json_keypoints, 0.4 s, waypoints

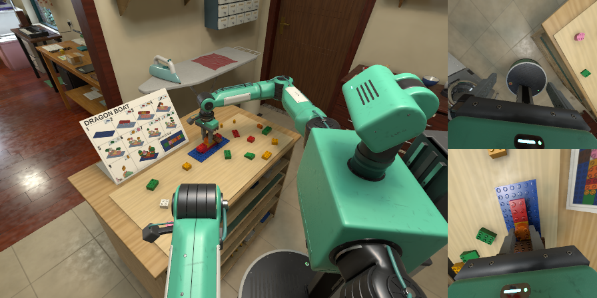R 507 -496 74, 0 0 -100, 83 -55 0, 30. L 412 176 253, 0 0 -100, 10 -99 0, 110. Base. Camera 354 414 792, 6 -76 -65, -99 -10 3
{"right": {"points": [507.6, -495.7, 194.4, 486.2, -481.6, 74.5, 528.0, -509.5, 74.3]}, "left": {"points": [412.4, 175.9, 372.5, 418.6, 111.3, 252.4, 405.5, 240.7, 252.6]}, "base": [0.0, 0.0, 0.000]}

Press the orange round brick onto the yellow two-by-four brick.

{"right": {"points": [507.5, -495.1, 182.0, 490.1, -483.6, 62.1, 524.0, -506.1, 62.0]}, "left": {"points": [411.7, 176.8, 372.8, 418.0, 112.1, 252.8, 404.9, 241.4, 252.8]}}
